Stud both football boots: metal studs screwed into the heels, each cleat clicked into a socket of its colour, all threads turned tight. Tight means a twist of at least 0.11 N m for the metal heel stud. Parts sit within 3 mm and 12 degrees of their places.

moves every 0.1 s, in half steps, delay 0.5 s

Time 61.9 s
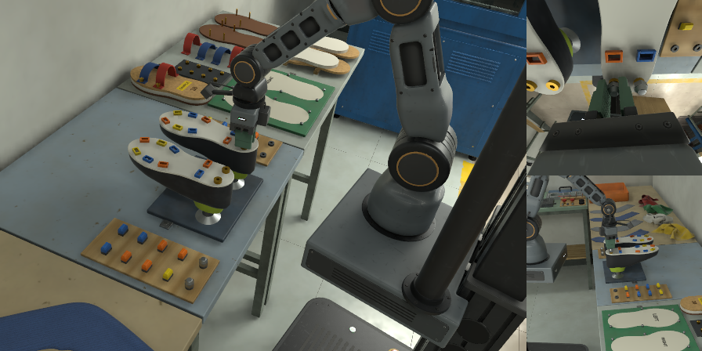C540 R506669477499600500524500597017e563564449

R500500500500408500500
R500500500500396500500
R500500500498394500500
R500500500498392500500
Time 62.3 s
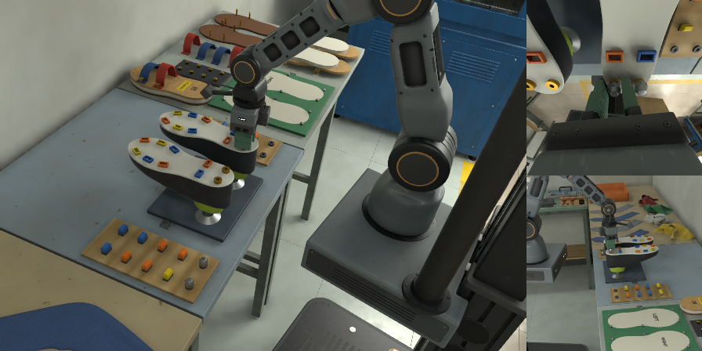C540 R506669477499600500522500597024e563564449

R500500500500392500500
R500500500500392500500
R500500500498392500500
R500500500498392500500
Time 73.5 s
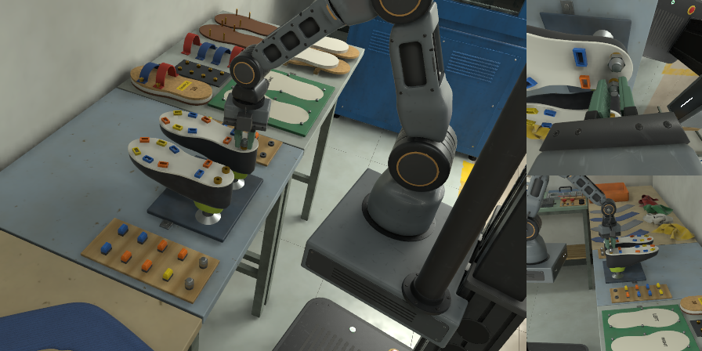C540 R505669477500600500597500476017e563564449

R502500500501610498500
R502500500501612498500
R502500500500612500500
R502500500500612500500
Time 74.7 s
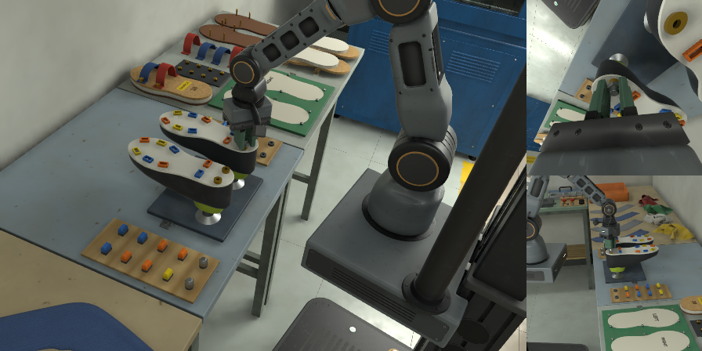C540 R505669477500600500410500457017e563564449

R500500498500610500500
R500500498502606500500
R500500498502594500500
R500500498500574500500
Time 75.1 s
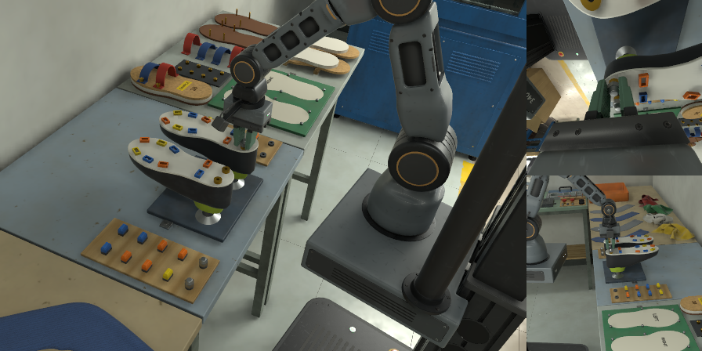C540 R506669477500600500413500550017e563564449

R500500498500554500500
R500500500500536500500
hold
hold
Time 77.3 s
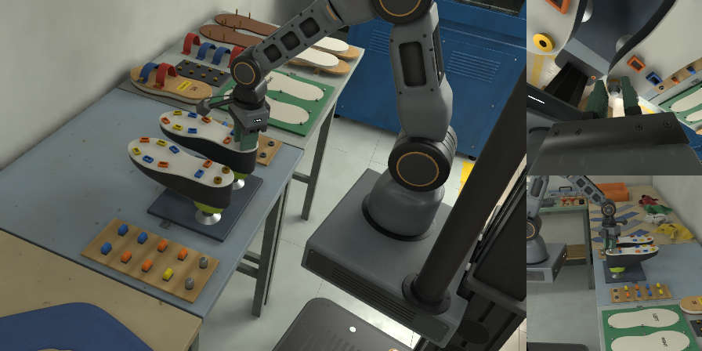C540 R506669477500600500447500585024e563564449

R500500500500392500500
R500500500500392500500
R500500500498392500500
R500500500498392500500
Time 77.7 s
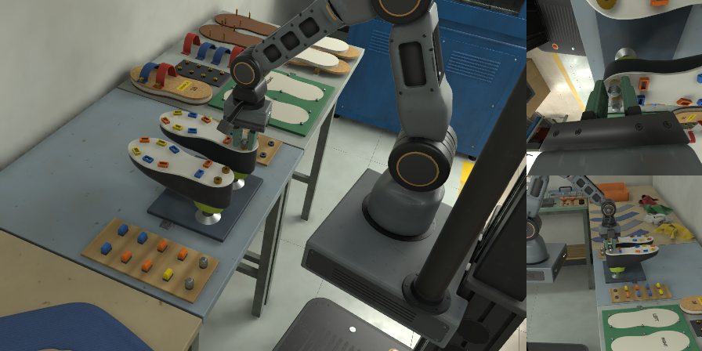C540 R506669477500600500402500519024e563564449

R500500500500392500500
R500500500500390500500
R500500500498392500500
R500500500498392500500
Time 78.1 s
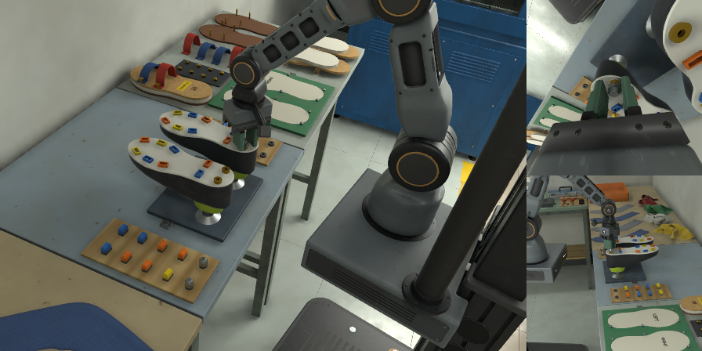C540 R506669477500600500414500448024e563564449

R500500500500392500500
R500500500500392500500
R500500500498392500500
R500500500498392500500
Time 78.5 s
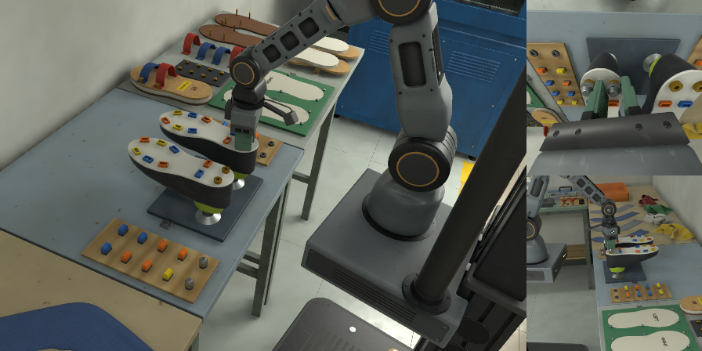C540 R506669477500600500480500402024e563564449

R500500500500392500500
R500500500500398502500
R500500500498412500500
R500498502498432500500
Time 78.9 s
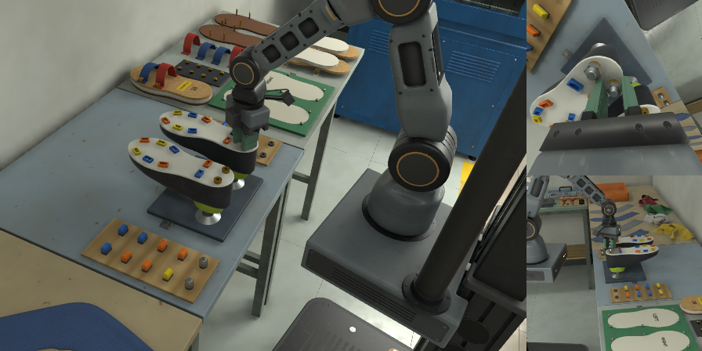C540 R506669477501600500568500426024e563564449

R500500502500452500500
R500500500500472500500
R500500498500488500500
hold
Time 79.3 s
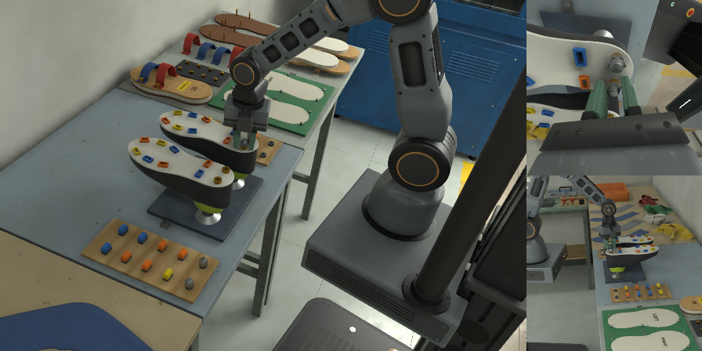C540 R506669477500600500600500496024e563564449

hold
R500500500500500500476
hold
hold
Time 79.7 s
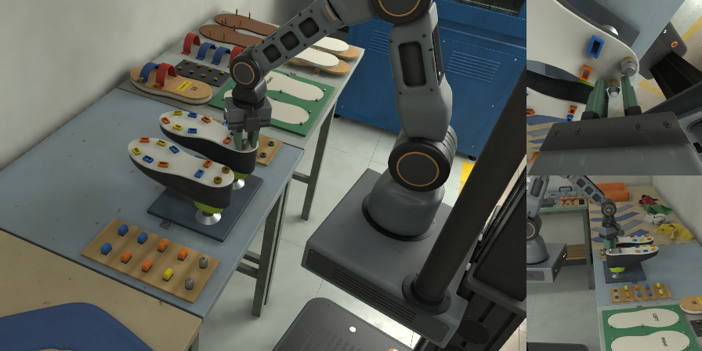C540 R506669477500600500596500528024e563564449

hold
hold
hold
R500500502500510500500
R500500502500526500500
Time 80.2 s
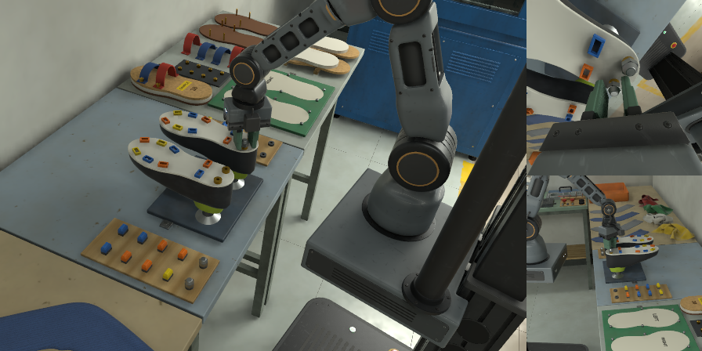C540 R506669477500600500596500528024e563564449

R500500502500548500500
R500500500500568500500
R500500500502582500500
R500500502502596500500
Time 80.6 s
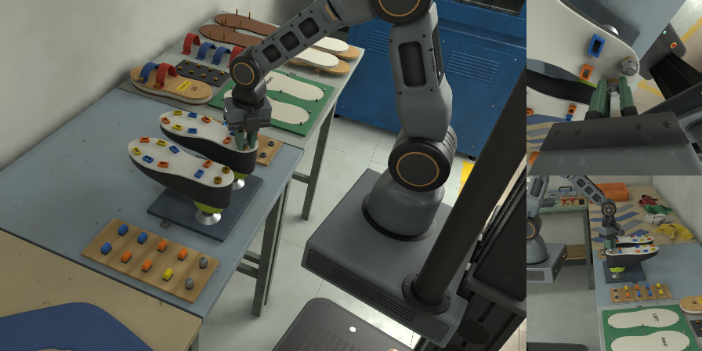C540 R506669477500600500596500527017e563564449

R500500502502602500500
R502500501502602500500
R502500500502602500500
R502500500501604498500
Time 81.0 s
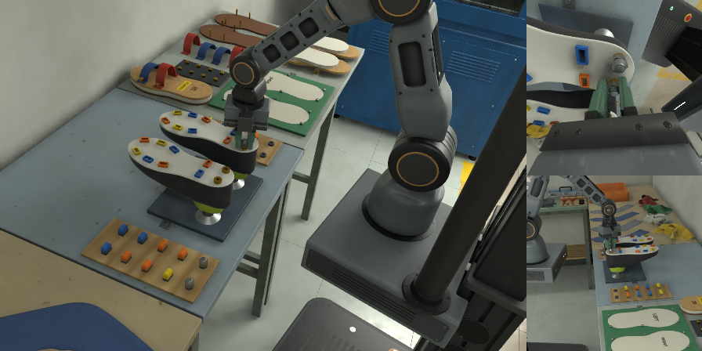C540 R505669477500600500599500486017e563564449

R502500500500604498500
R502500500500604500500
R502500500501602498500
R502500500500602498500
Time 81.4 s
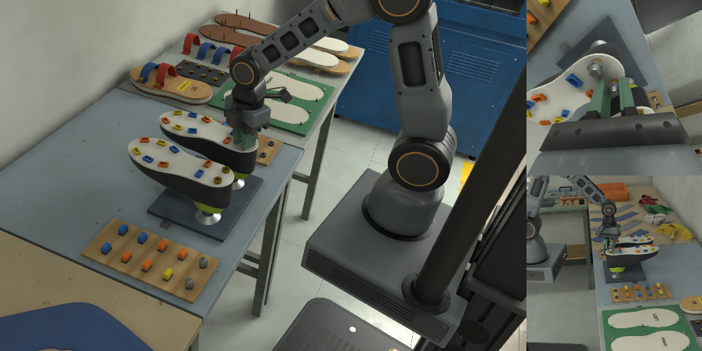C540 R505669477500600500561500421017e563564449

R502500500500604500500
R502500500502604500500
R501500498501604498500
R501500498500604498500
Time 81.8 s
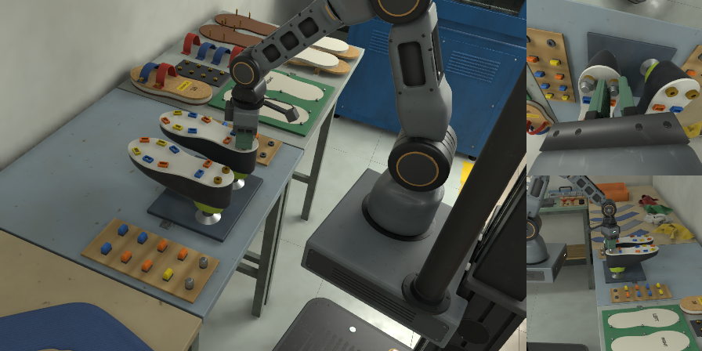C540 R505669477500600500485500401017e563564449

R501500498500602500500
R501500498502602500500
R501500498500598498500
R501500498500584500500
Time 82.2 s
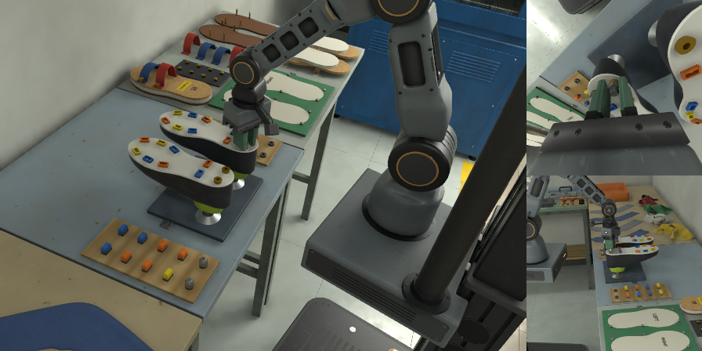C540 R505669477500600500419500441017e563564449

R500500498500568500500
R500500498500554498500
R500500498500546498500
R500500498500538500500
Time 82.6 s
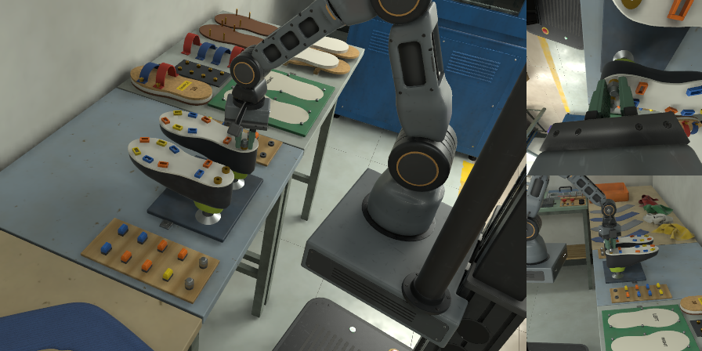C540 R506669477500600500401500515017e563564449

R500500498500530500500
R500500498500526500500
R500500498500518500500
R500500498500508500500
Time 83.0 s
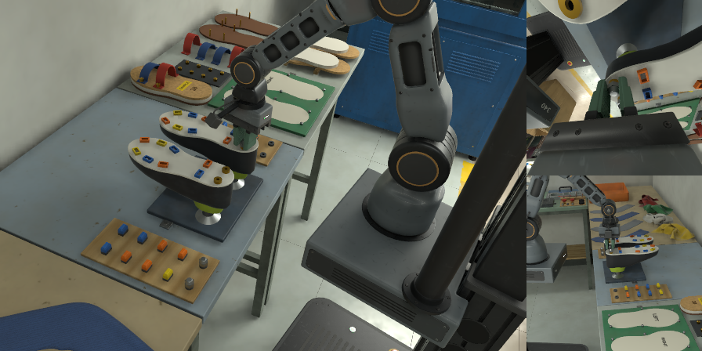C540 R506669477500600500420500561017e563564449

hold
hold
R500500498500500500510
R500500498500500500507
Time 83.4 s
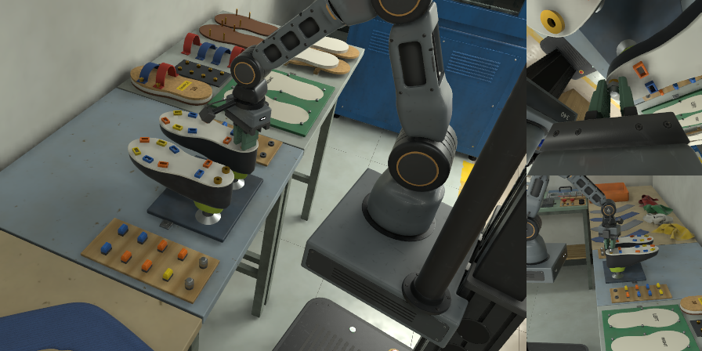C540 R506669477499600500434500576017e563564449

hold
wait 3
R500490500
R500476500
R494460485500492500500
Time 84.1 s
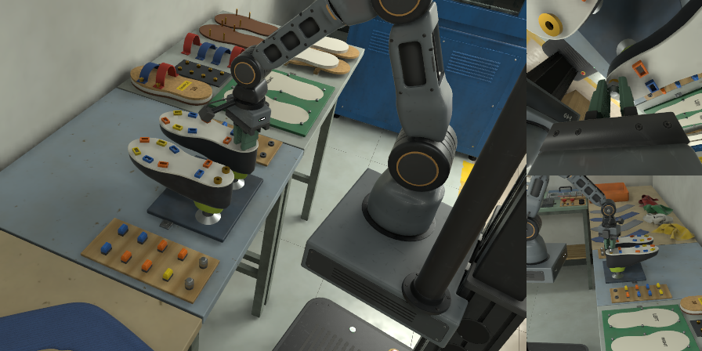C540 R506669477499600500437500578017e563564449

R486450458500476498500
R479454431500458500508
R473468408500442500500
R470484396500432500500
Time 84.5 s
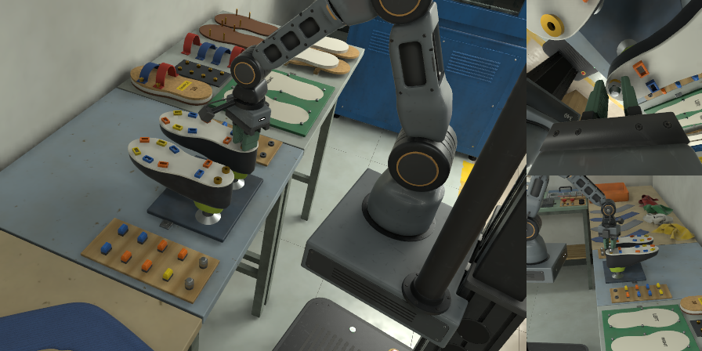C540 R506669477499600500437500578024e564564449

R467496393498426500500
R467508391498420500500
R467518391498416500500
R467528393498414500500
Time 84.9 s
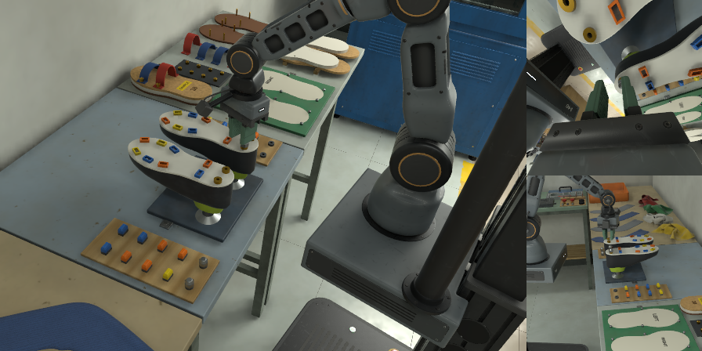C540 R503659468500600500424500565024e568561444

R468536397498414500500
R470548402498416499500
R471560406498418500500
R475574415498422500500
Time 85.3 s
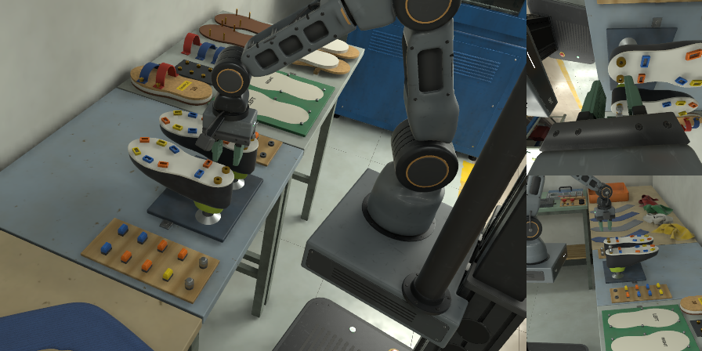C540 R496657445500600500401500515032e566562438

R480584427498430500500
R482592443498440500500
R489594462498456500500
R495582479500472500500
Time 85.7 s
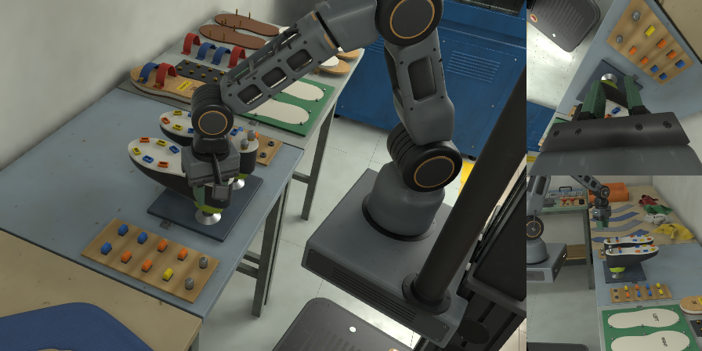C540 R489663424500600500409500459032e556566431

R496560493
R500536498
R500518500
hold
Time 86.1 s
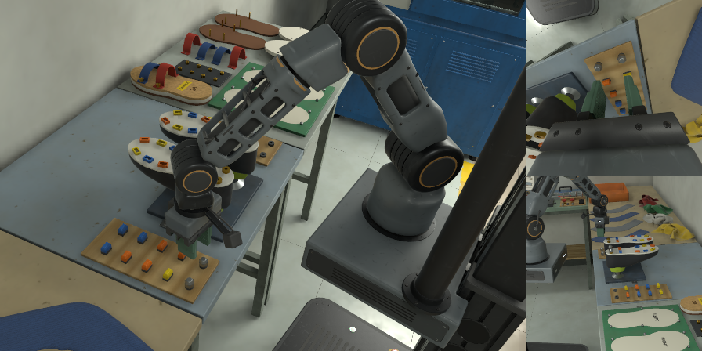C540 R483683405501600500450500414032e543575422

hold
hold
hold
hold
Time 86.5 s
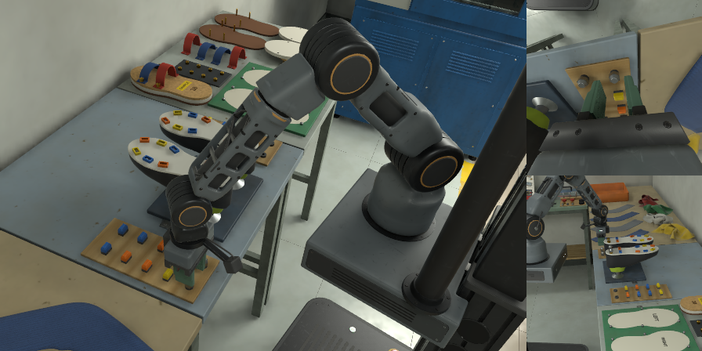C540 R482696402501600500461501408032e536583418

hold
R499512502
R497524503499498502500
R497528503
R500528502500500500500
R500520500
R500512500500500500468
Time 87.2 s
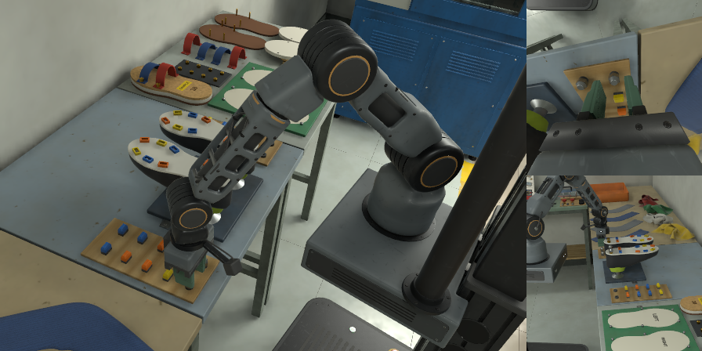C540 R482697402501600500460500408032e535583418

hold
hold
hold
hold
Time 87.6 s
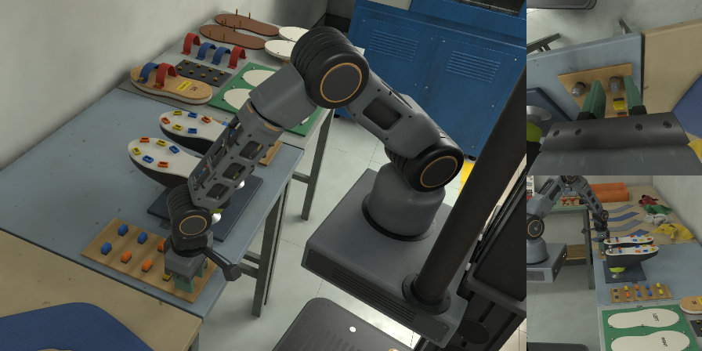C540 R482703403500600500461500408032e532587418

hold
R500500500
hold
R500498500
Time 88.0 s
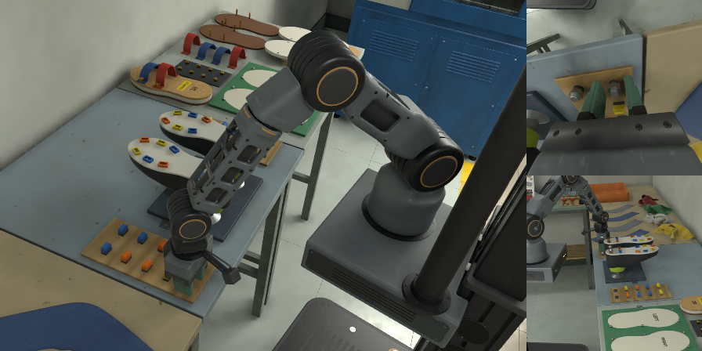C540 R482704403500600500461500408032e532588418

R500482500
R500462500500496500500
R501440504500470500500
R501426506500442500500
R502424510500422500500
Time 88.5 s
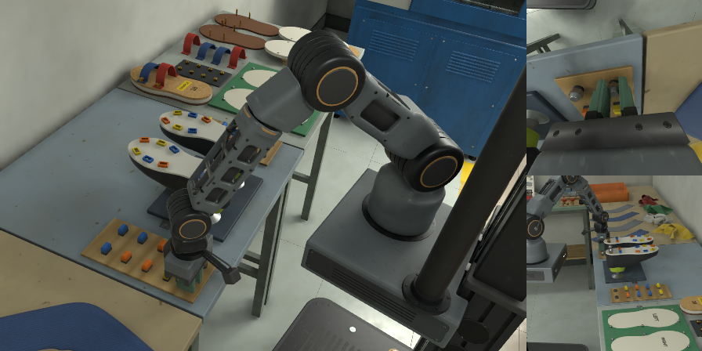C540 R482704403500600500461500408017e532588418

R504432516500410498500
R503438520500404498500
R504444524500404500500
R507448527500404500500
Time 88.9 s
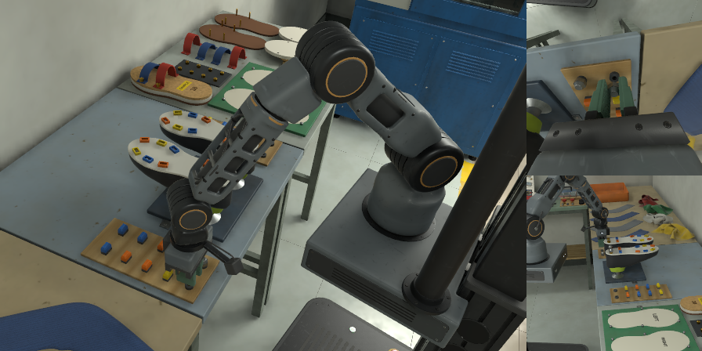C540 R482696403500600500470500404017e536583419

R508452531500404498500
R509456535500404498500
R509460537498404500500
R510466541498404500500
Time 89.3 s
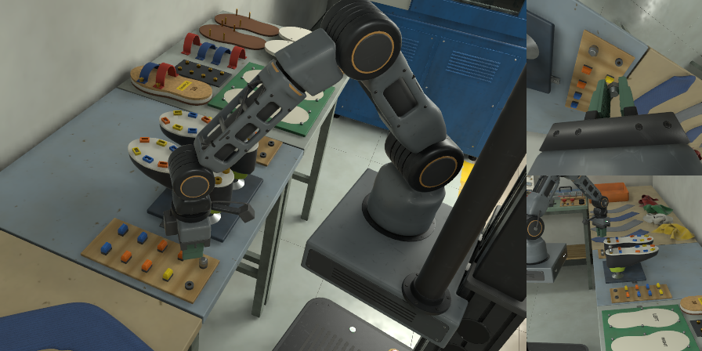C540 R483681406500600500535500407017e544575423

R509470547500404500500
R510472549500404500500
R513474552500404500500
R514480558500404500500
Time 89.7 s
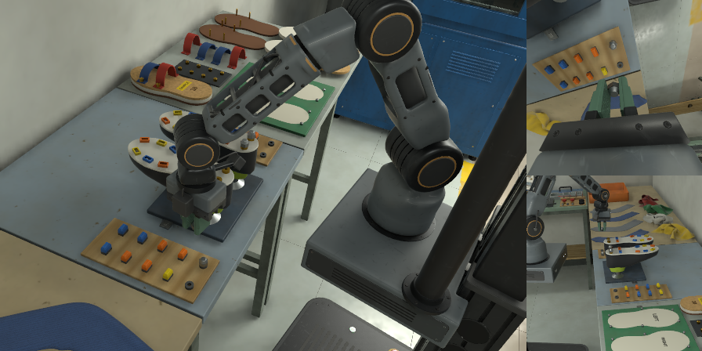C540 R484670413500600500589500455017e550569427

R514486565500406500500
R515494570500412500500
R517500570500424500500
R513510552500456500500
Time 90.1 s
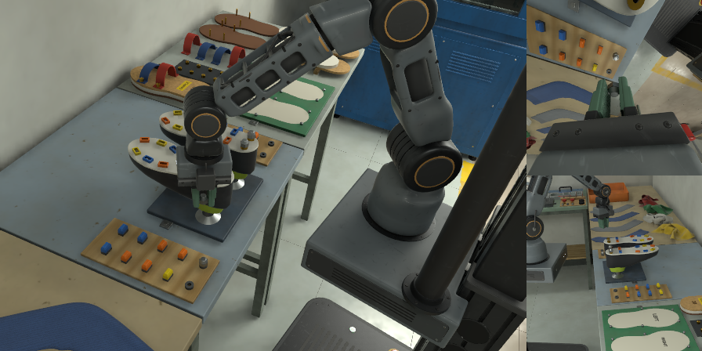C540 R486663422500600500598500518017e556566432

R506516533
R504514516
R501506506
R500502502
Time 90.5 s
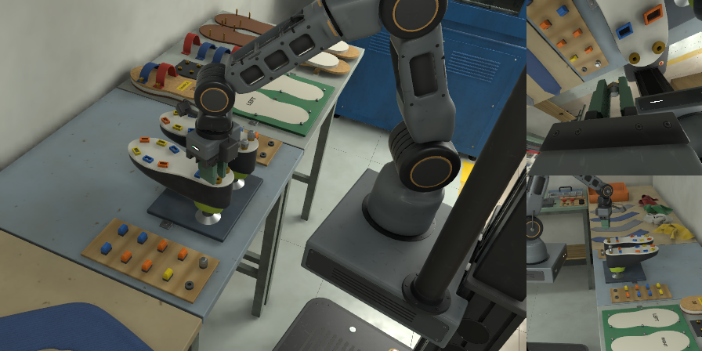C540 R490659437500600500556500583017e561563436

hold
hold
hold
hold
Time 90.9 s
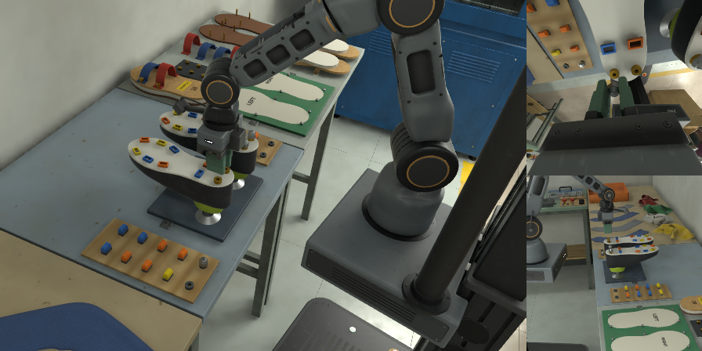C540 R492662446500600500539500592017e561563439

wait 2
R500508500500498500500
R500518498
R500522498
R498518500
R500514500
R500510500
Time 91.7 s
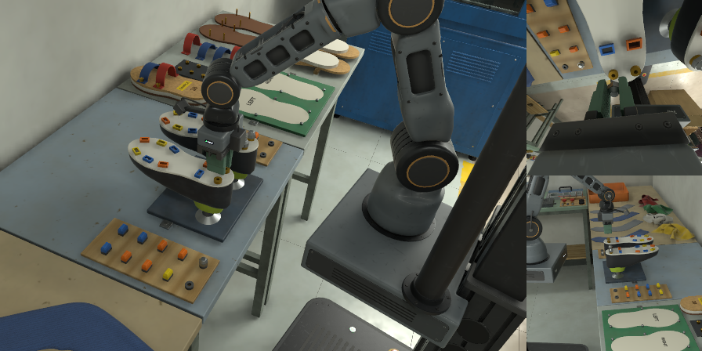C540 R492662446500600500539500592017e561563439

R500508500
R500506500
R500504500
R500502500
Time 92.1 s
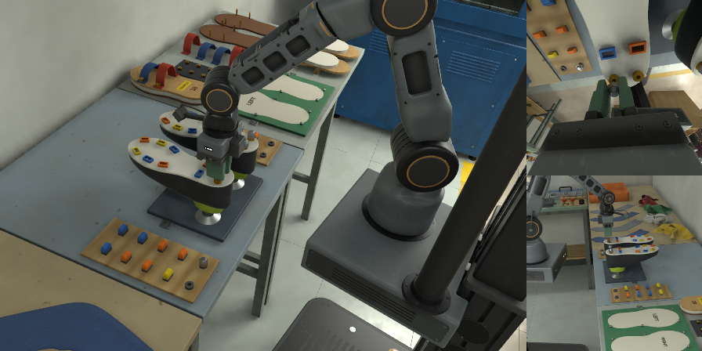C540 R492666446500600500538500592017e559565439

hold
hold
R500502500500518500500
R500502500500538500500
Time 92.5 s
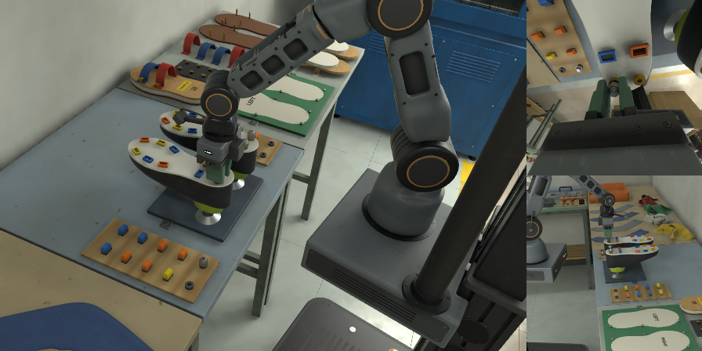C540 R492668446500600500538500592017e557565439

R500500500500558500500
R500500500500576500500
R500500500500594500500
R500500500502606500500
R500500500502612500500
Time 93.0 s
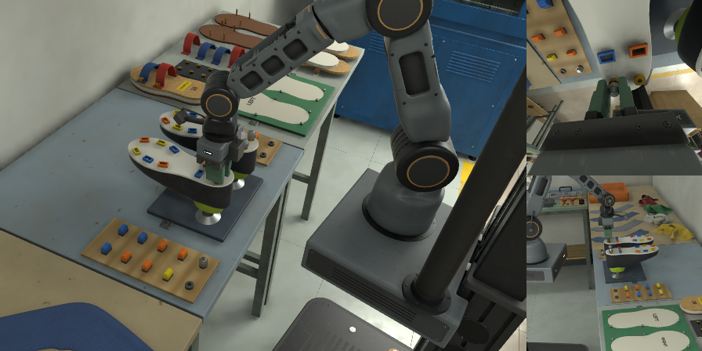C540 R492668446500600500540500592017e557565439

R500500500502616500500
R500500500502614500500
R500500500502612500500
R500500500502614500500
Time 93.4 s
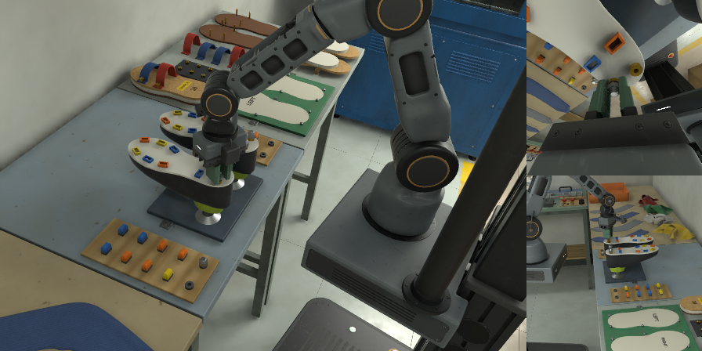C540 R492669446500600500585500553017e557565439

R500500500502614500500
R500500500502614500500
R500500500502614500500
R500500500502614500500
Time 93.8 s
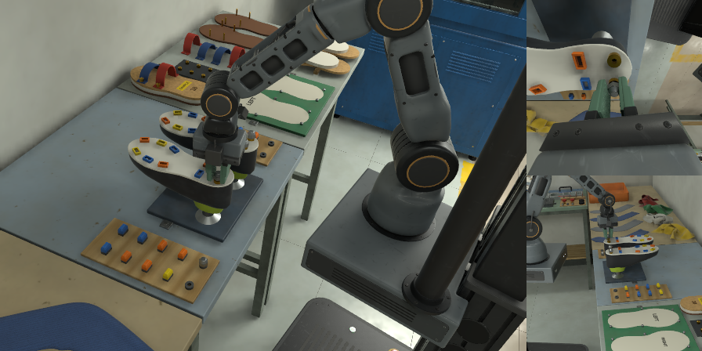C540 R492669446500600500595500469017e557565439

R500500500502614500500
R500500500502616500500
R500500500502614500500
R500500500502614501500
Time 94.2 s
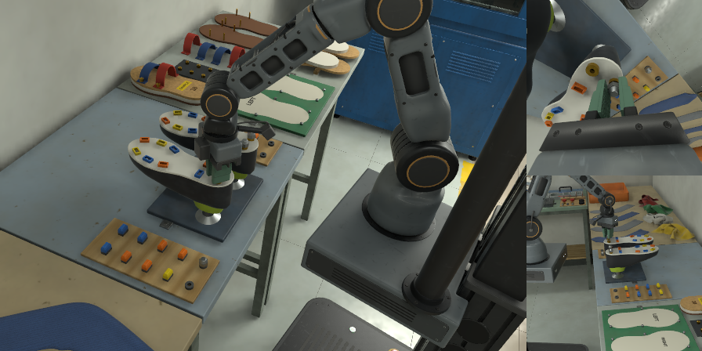C540 R492669446500600500537500407017e557565439

R500500500502614501500
R500500500502614500500
R500500500502616500500
R500500500502614500500
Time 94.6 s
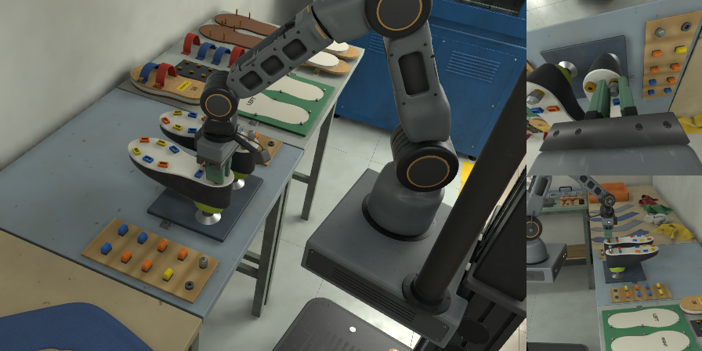C540 R492669446500600500452500412017e557565439

R500500500502614500500
R500500500502614500500
R500500500502612500500
R500500500502602500500
